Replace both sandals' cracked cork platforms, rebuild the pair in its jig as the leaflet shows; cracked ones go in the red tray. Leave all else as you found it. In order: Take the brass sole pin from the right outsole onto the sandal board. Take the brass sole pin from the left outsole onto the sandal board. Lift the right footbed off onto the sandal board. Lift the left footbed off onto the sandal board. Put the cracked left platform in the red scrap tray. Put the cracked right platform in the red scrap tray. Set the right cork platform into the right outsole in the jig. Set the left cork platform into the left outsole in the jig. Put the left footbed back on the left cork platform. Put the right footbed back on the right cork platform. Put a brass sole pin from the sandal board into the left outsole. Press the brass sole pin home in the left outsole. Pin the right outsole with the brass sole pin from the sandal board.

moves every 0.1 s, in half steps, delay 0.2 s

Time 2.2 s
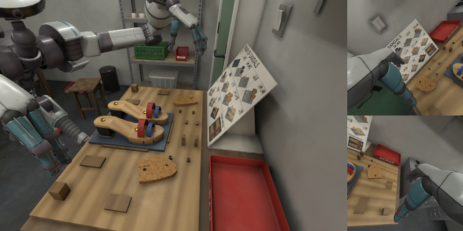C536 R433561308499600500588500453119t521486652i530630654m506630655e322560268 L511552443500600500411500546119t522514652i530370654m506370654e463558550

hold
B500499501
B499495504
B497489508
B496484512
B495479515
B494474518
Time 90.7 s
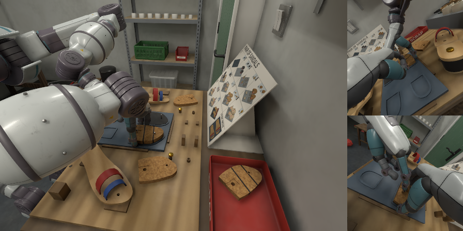C536 R468605369495600501515500599082t522506653i529608655m506608655e391551263 L446601379520598493406521528000t544405617i541364649m508450581e420530504

Rt500507501m500497500 L506504499
Rt501524499i500487499m500492499
Rt502539496i500477498m500486498
Rt502542494i500473497m500485498
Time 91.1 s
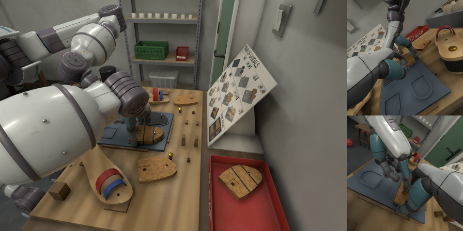C536 R468605369495600501515500599081t522505654i529605655m506608655e391551263 L448603379520598494406521528000t544405617i541364649m508450581e420531504

Rt502542493i500471496m500483497
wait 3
L500502500
L500506500e500496498
Re500494500 L500510500
L500512498
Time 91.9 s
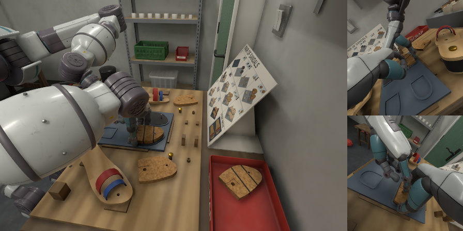C536 R468605369495600501515500599077t522509654i530605655m506607654e391551263 L448603379520598493406521528000t544405617i541364649m508450581e420531504

L500514498i499500501
R500498500 L500516500
R500494500
R500490500 Li500503501
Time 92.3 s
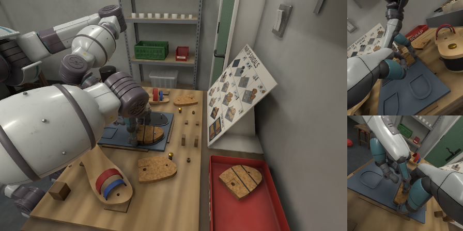C536 R468605369495600501515499599077t521509654i530605655m506607654e391551263 L448605379521598493407522528000t544405617i540362649m508450581e421532504

R500486500
R500480500
R500480500 L500510500i500504501
R500482500 Li500504502
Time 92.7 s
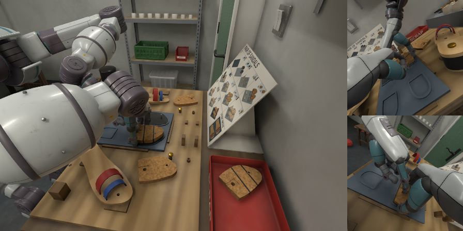C536 R468605369495600501515500599077t521508654i530604655m506607654e391551263 L448605379522597492407523528000t544405617i540362649m508450581e421532504

R500484500 Li500505502
hold
Li500506502
L500510502i500507503
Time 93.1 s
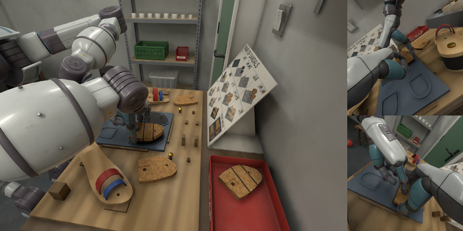C536 R468602369495600501515500599077t521508654i530604655m506607654e391550263 L448605379522597492407524528000t544405617i540361649m508450581e421533504

Rt504542493i499472496m501484498
Li500508503
R500492500
R500494500 L500508500
R500496500 L500506500i499508503
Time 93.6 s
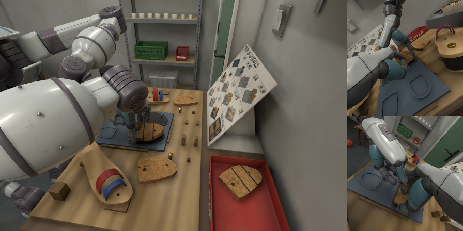C536 R468602369495600501515500599077t521508654i530604655m506606654e391550263 L448605379523597492407524528000t544405617i541362649m508450581e421533504

R500498500 L498498500
R500500500500500498500e498494498 L494486503i499508503
R496500501498500490500e490490490 L484480513503504506500
R492500500496500480500e485486485 L471476532503512507500
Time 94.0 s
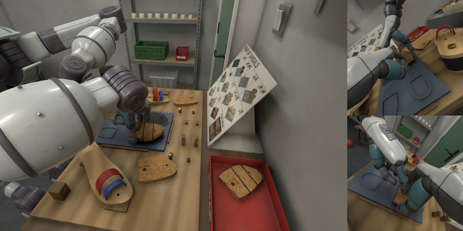C536 R468602369495600501515500599077t522508654i530604655m506606654e391550263 L448604379522597492407524528000t544405617i540364650m508450581e421532504

R490502500495500474500e477490476 L465480562506526511500i500501500
R490498502494500471500e472484473 L470484587507538515500i500495498
R490500502495500472500e477488478 L482488601507546517500i500494498
R493500503498502480500e481488483 L499488600507548515500e389550625
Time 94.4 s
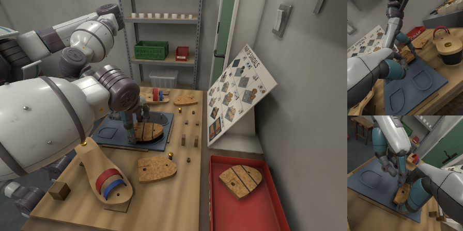C536 R467602368506600499515500599077t522508654i530605655m506606654e388547260 L443600385518598493409519536000t544405617i540371652m508450581e414530513

R498502498502508487500 L527490589507546513500i500498499
R500502498505516495500 L564490571503542507500
R501502496506522501500 L596490555501538504500
R503502495505520505500 L608490545500536502500
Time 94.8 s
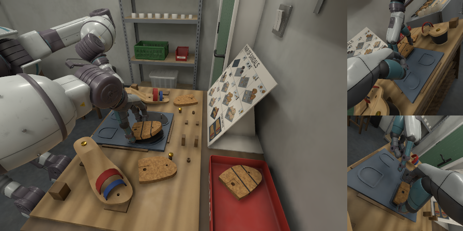C536 R466601369521598497517499598077t522508654i530604655m506606655e384545257 L442598404506600495423508564000t544405617i540365650m508450581e394538537

R504502497504516509500 L611490530500538502500e521500484
R504502499505508513500e507500507 L613492505500542500500e549496460
R504500499503502514500 L610494481500546498500e568498442
R504500497502500510500 L603496464502548498500
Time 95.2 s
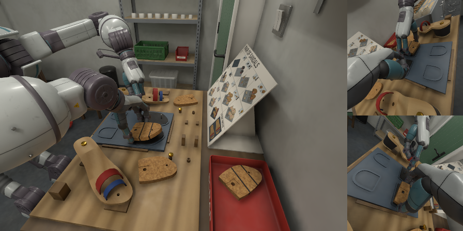C536 R467602368518598498530497595077t522508653i530604655m506606655e383544255 L462596414503600495443506582000t544405617i540364650m508450581e392540539

R502502498501500506500 L586496449502550498500
R500500500501500504500 L562496429500552500500
R500500500501500504500 L543496415500554500500e581514401
R502498500501500506500 L534498410500554498500e579512391
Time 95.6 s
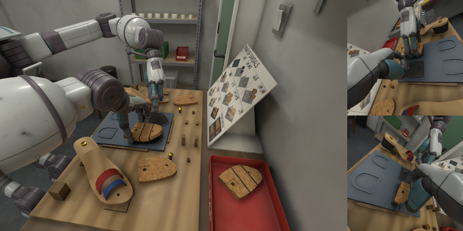C536 R467602368510599499532497595077t522508653i530604655m506606655e384544257 L482595408501600494473506596000t544405617i540364650m508450581e407541525

R502498500501500506500 L527500418500548498500e566510398
L518510434500534498500
L510520457502520498500
R498500500 L505532485502508500500
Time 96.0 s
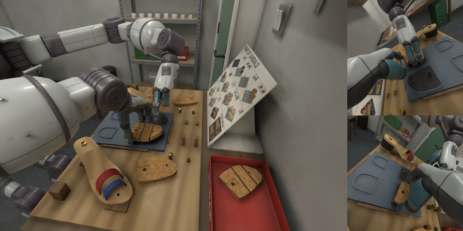C536 R467602368507600500532498595077t522508653i530604655m506606655e385545258 L490594390499600494509507599000t544405617i540364650m508450581e423545504

L502538502
L502544510
L500554512
L502564510i500504502e497516507
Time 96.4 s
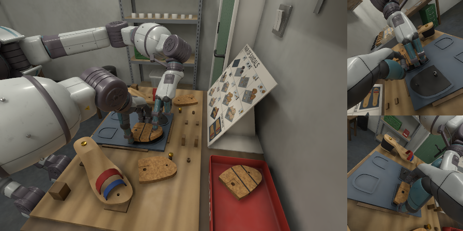C536 R467602368507600500532498595077t522508654i529604655m506606655e385545258 L491598385498600493518507598000t544405617i540362648m508450581e427548498

L501566508i500505503e500506500
L500560502i500509505
Li499513507
Li499517509
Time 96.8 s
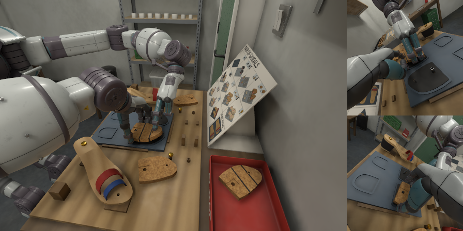C536 R467602368507600500532498595077t522508653i529604655m506606655e385545257 L492602387497599486518514597000t544405617i541350643m508450581e426553501

Li498520509
Li498522510
R500498502 Li497524511
R498496502500496502500 Li497526511
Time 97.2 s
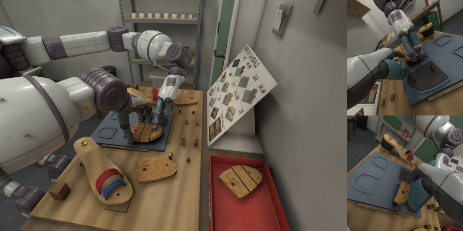C536 R467602368507600500533498595077t522508653i529604655m506606655e385545257 L492603388496599483517517597000t544405617i542348642m508450581e425554502

R498494502501496504500 L497544496i497528512
R498492502500496508500 Li496529512
R500492502500498512500 Li496530512
R502490502501498516500 Li496532512
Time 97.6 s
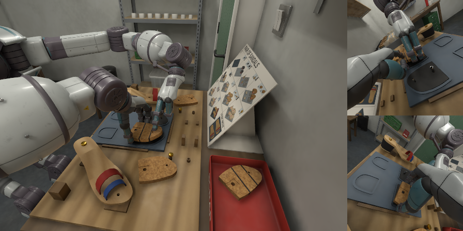C536 R467601368506600500532498595077t522508653i529604655m505606655e385545257 L492603387496598483517517597000t544405617i542350643m508450581e425554501

R502490502503498516500t502542493 Li496534512
R502490502503498516500 Li496535511
Li496536511
R501498504 Li497536511
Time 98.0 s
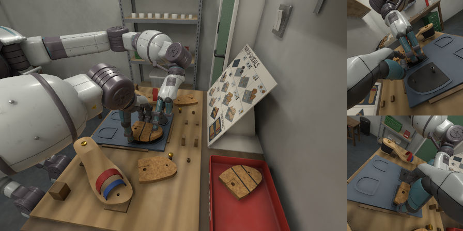C536 R467600368497600501532500595077t521508653i529604655m505606655e387546260 L491603387495598483517518597000t544405617i541352644m508450581e425554501

R499500504500498502500 Li497538511
Li497539511
Li497540510
Li497541510
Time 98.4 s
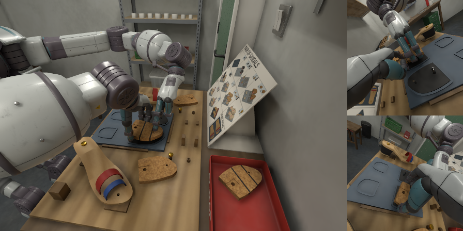C536 R467599368493600502532500595077t519508653i529604655m505606655e388546261 L491602386496598483517518597000t544405617i540355645m508450581e426554501

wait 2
R501502504t506542493 L498538502i497541510
R502502502 L498522498
L499504496i498541509
R504498501 L500488500i497541508
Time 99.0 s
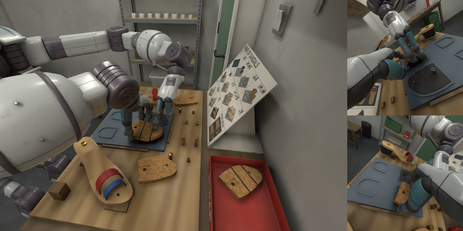C536 R467599368493600502532500595077t519508653i529604655m506606655e388546261 L491602386495598483517517597000t544405617i540357647m508450581e426554501

R506492499 L504476511e500454490
R509486494500502500500 L508470523517498495500i497527502e497454496
R521484480500508498500e495488495 L518468541513494495500i499515500e491464508
R536486467500512498500e493488495 L525466556507488497500i502484498e486474523
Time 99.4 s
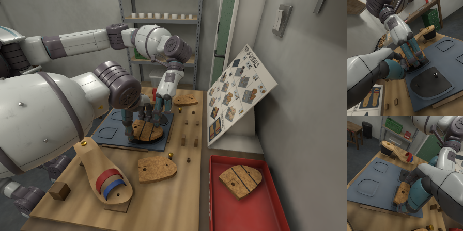C536 R468599368492600502531501595077t522508653i529604655m506606655e389546261 L491597385497599489517511598000t544405617i538386655m508450581e426549499

R556488449500518498500e493490495 L536472575506484497500i502473496e482482532
R568496440500520498500e497496496 L545484585504478499500i502474495e476488535
R578500430500524498500e498498498 L550492590504476499500e478494537
R584502425499526496500e502500502 L552492592502476500500i501493498e476494537
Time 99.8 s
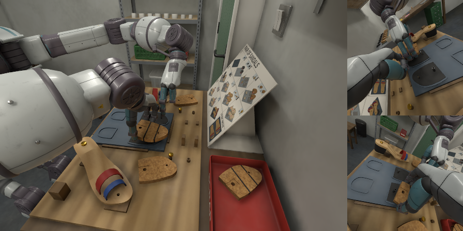C536 R474595362493600502538500592077t522508653i529604655m506606655e388544261 L496590396499600494510506599000t544405617i539380654m508450581e423544503

R583500423497526496500e505500505 L552492594502476500500i500497499e480498532
R583500423497526496500e510500510 L550492594504474499500e483496530
R584498427497526496500e511494514 L549492588504476499500e484492525
R584500425497526496500e516498517 L546492581502478500500
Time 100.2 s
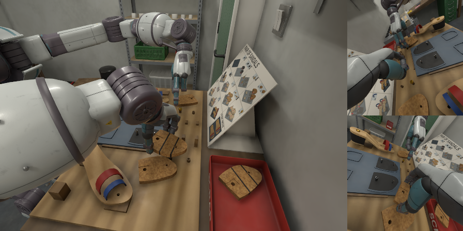C536 R491595347495600503554500584077t522508653i529604655m506606655e388544261 L506589415500600495493505600000t544405617i540364650m508450581e419543510

R586498425497526496500e516496521 L540494570502480500500
R586500425497526496500e526502528 L531498557502484500500
R586498425497526496500e526500532 L518498533502492500500
R584502425497526496500e531504537
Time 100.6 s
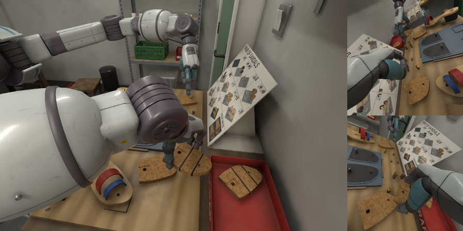C536 R507595332497600503568500574077t522508653i529604655m506606655e391544264 L516587431500600497477503597000t544405617i540364650m508450581e416542514

R584502425497526496500e532504543
R584504425497526496500e536506552
R580510430495524497500e538508560
R576514437495522497500t502542493
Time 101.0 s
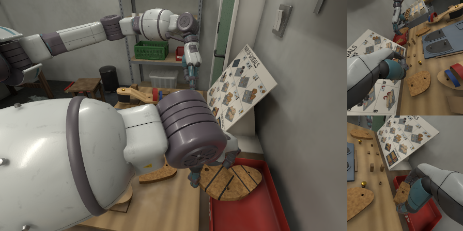C536 R524595317498600502580500560077t522508653i529604655m506606655e397545272 L518586436500600497474503597000t544405617i540364650m508450581e416542515

R561524448495520497500
R549522458497516496500
R528514476498510498500
R511506492498504498500
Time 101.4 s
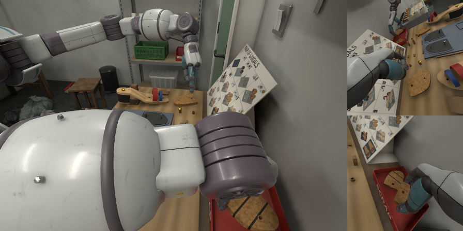C536 R539597303499600501588500547077t522508653i529604655m506606655e406548285 L518587436500600498474502597000t544405617i540364650m508450581e416542515

hold
hold
hold
Lt500502503
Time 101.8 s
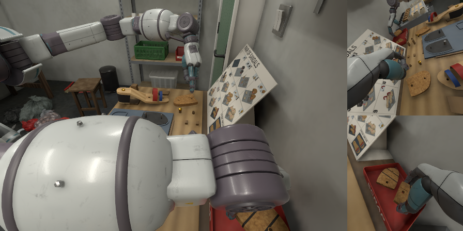C536 R542599300500600500590500543077t522508653i529604655m506606655e408549290 L518587436500600498474502597000t544405617i540364650m508450581e416542515

Lt498518518i497501501m500501514
Lt492554537i493504503m499487548
R500500500 Lt484585533i491505503m499448568
Lt483585515i493505502m498423553
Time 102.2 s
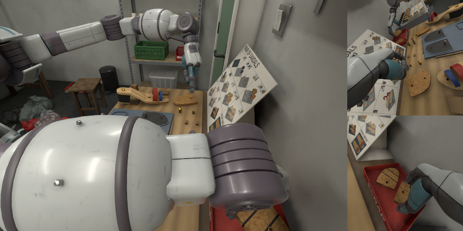C536 R542599300500600500590500543077t522508653i529604655m506606655e408549290 L518587436500600498474502597000t544409623i539364650m508451584e416542515

Lt485557499i497503501m499435523
Lt491528495m500467503
Lt496510497m500489499
hold
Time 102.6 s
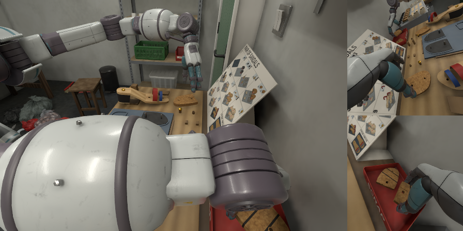C536 R542599300500600500590500543077t522508653i529604655m506606655e408549290 L518587436500600498474502597108t526504655i530370653m506381655e416542515

hold
R500520498t501542493i500472496
R499538496
R497550494
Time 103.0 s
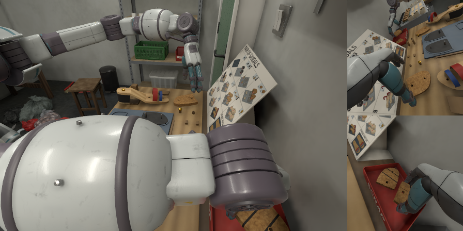C536 R542599300500600500590500543077t522508653i529604655m506606655e408549290 L518587436500600498474502597119t522513652i530370653m506370654e416542515

R499544494
R497538496
R498528500
R500514502
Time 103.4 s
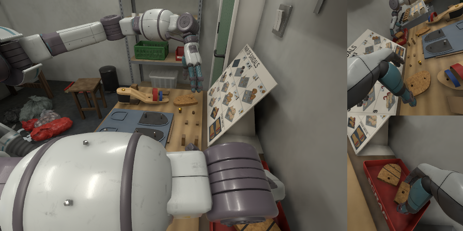C536 R542608299500600500590500543077t521508653i530604655m506606655e407553288 L518587436500600498474502597119t522514652i530370653m506370654e416542515

hold
hold
hold
hold
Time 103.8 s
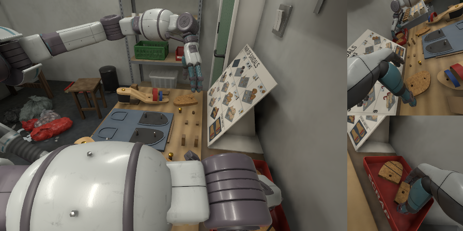C536 R542611299501600500590500543077t521508653i530604655m506606655e407556288 L518587436500600498474502597119t522514652i530370653m506370654e416542515

hold
Rt502534496i500478497m500488498 L500520500t500494501i500506501m500502500
Rt500513500i500491500m500495500 L500542502t500492501i500509501m500506500
R500502500t500499500i500501500m500500501 L500560502i500507501
Rm500501500 L502560502500498500500m500506500
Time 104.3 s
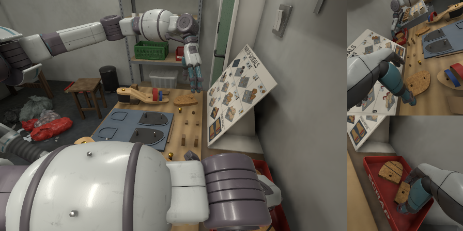C536 R542611299501600500590499543077t521508653i530604655m506606655e407556288 L518589436500600498474502597117t522510653i530374654m506371654e416543515

Ri500501500 L500558500e501518504
Rt500501500i500501500m500502500e500494502 L500552500e496514503
Rt500499500i500503500m500503500 L500532500
Rt500495500i500507500m500508500
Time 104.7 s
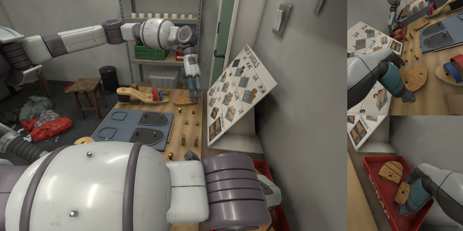C536 R542611299501600500590499543081t521505653i530606655m506607654e407556287 L518601436500600498473502596107t522506653i530379655m506378654e416548516

R500500500t500493500i500509500m500511500
R500494500t500497500i500505500m499511500
R500480500m499508500
R500464500t500502500m499500500
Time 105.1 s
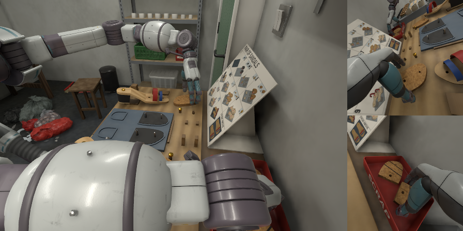C536 R542611299501600500590500543096t521499653i530614655m506616655e407555287 L518603436500600498473502596107t522506653i530379655m506378654e416549516

R500452500m500495500 L500500502
R500450500m500494500
R500450502
R500454502
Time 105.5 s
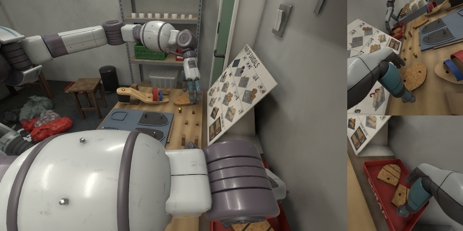C536 R542604299501600500590500543095t521501653i530614655m505617654e407552288 L518603436500600498473502596107t522506653i530379655m506378654e416549516

R500470500
hold
hold
R500502500
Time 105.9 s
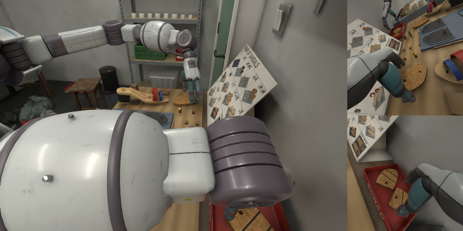C536 R542596299501600500590500543094t521501653i530614655m505615654e408548289 L518603436500600498473502596107t522506653i530379655m506378654e416549516

hold
L500506500t500495500i500503500m500504500
L500520498t500493500i500505500m500506500
L500526498t500493500i500505500m500506500
L500524498t499493500i500505500m500506500
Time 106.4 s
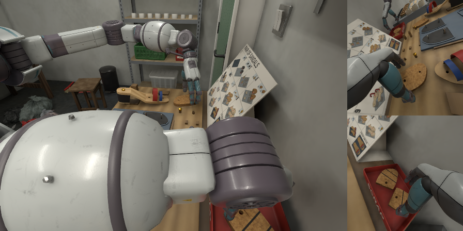C536 R542596299500600500590500543094t521501653i530614655m505615654e408548289 L518604436500600498473502596104t522504653i530380655m506379654e416549516

L500512500t499493500i500505500m500505500
Lt500494500i500505500m500505500
Lt500493500i500505500m500505500
L502504500i500505500m500505500
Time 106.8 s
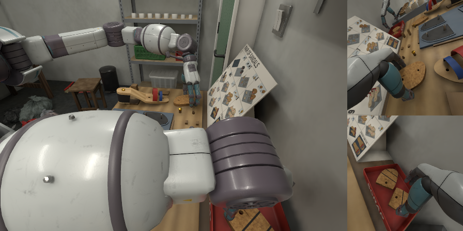C536 R542596299500600500590500543094t521501653i530614655m505615654e408548289 L518608436500600498473502596089t521497653i530387655m506387654e416551516

Lt500493500i500505500m500505500
Lt500498500i500499500m500505500
Lt500497501i500501500m500500501
Lt501478500i500512500m500505500
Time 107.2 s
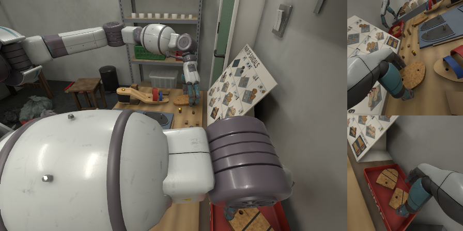C536 R542596299500600500590500543094t521501653i530614655m505615654e408548289 L518608436500600498473502596081t522495653i530392655m506394654e416551516

Lt502458495i500525498m500511498
Lt504444488i499533495m500517496
Lt504446489m500516497
Lt504445488i499534494m501518497
Lm501518497
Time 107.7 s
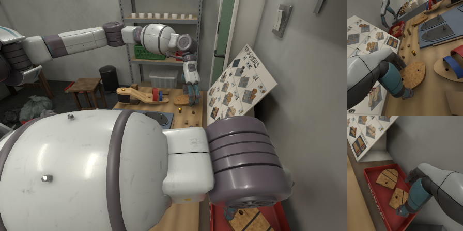C536 R542596299500600500590500543094t521501653i530614655m505615654e408548289 L518608436500600498473502596077t522492653i530394655m506395654e416551516

hold
L500498498
L500488498
L497476494500492500500
L492466487500482500500
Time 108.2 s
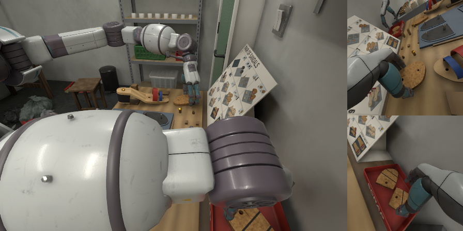C536 R542596299500600500590500543094t521501653i530614655m505615654e408548289 L518607436500600498473502596077t521492653i529394655m506395654e416551516

L481462477500470500500e478464523
L476466468498458500500e475458527
L470472459498450500500e470452526
L465482454500444500500
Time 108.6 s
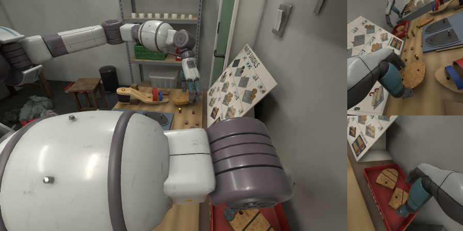C536 R542596299500600500590500543094t521501653i530614655m505615654e408548289 L516602433500600499462501593077t521492653i529394655m506395654e414547518

L464484448500442500500
L461486446498442500500
L462490448498444500500
L462492448500442500500e507478484
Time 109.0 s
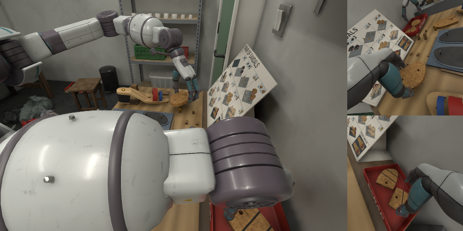C536 R542596299500600500590500543094t521501653i530614655m505615654e408548289 L510597425500600499431501572077t521492653i529394655m506395654e409537522

L463492446500442500500e516480475
L463494446498440500500
L463492444498440500500
L461494444500438500500
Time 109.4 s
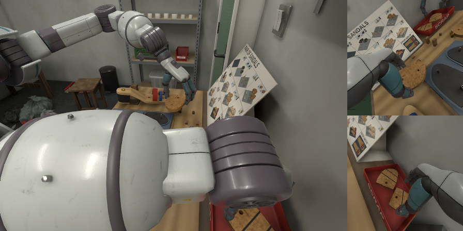C536 R542596299500600500590500543094t521501653i530614655m505615654e408548289 L502596414501600498408502540077t521492653i529394655m506395654e410531519

L461492444500440500500e537460426
L459494445500440500500e537458418
L461492444500438502500e540462409
L459496445500438502500e540466401
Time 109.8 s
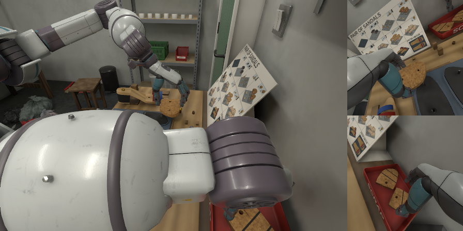C536 R542596299500600500590500543094t521501653i530614655m505615654e408548289 L495594403502600497400502499077t521492653i529394655m506395654e415525509

L461494444502438502500
L459496445502440502500
L459496443500440502500e533482392
L461498444500438502500e526476387
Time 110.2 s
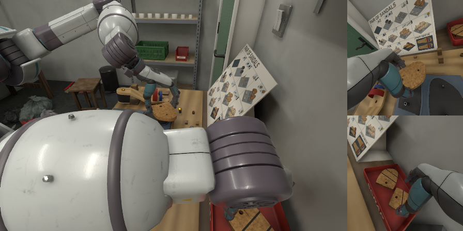C536 R542596299500600500590500543094t521501653i530614655m505615654e408548289 L487593393504600497409502458077t521492653i529394655m506395654e423518491

L459498445500438502500e519474386
L459500443502438502500e518486391
L459502445500440502500e517498395
R500500500 L463508446501442504500e512498400
